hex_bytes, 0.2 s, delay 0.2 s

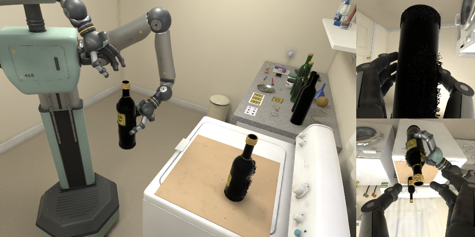R -235 341 844, 50 85 -16, 30 0 95, 54, tips 0 -36 145, 23 58 147, 0 36 147, -23 58 147. L -178 596 832, -66 48 -58, 67 1 -74, 67, tips 0 45 145, 23 -39 147, 0 -40 147, -23 -36 146. Camera 731, 5 54 84, 100 -8 0

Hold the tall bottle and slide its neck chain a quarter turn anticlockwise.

80D81891080080080090D800800800800800800800800800800800800800800800800800800972800800800800800800800800800800800800
